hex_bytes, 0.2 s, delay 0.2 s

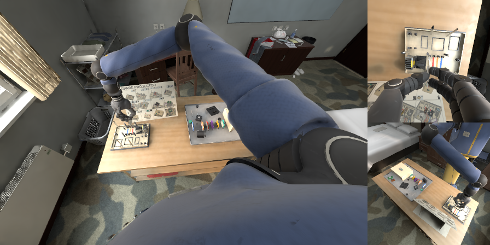R -388 668 543, -2 100 -1, -99 -2 -11, 0, tips 0 -11 176, 15 10 178, -15 10 178. Base. Head -26 53. Camera 1646, 0 80 60, 100 0 0

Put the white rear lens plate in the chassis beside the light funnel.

7FB7ED92B7F47FD801FFF800800800800800800800800800800800800800800
